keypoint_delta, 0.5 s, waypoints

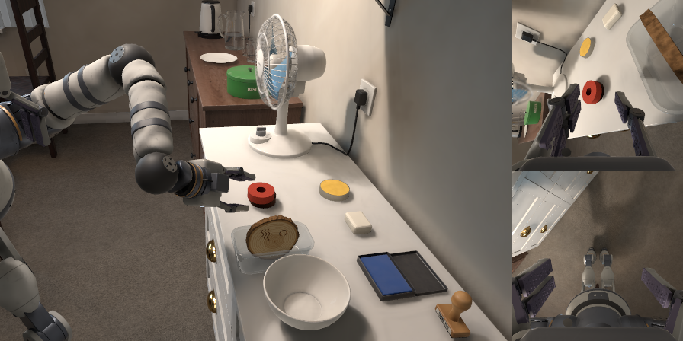R -353 280 461, 0 100 0, -54 0 -84, 120. L -7 458 662, 60 54 59, -1 74 -67, 52. Camera 1371, 3 52 85, 100 -5 0

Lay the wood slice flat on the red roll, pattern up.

R500500500 L487441471510514419490575458
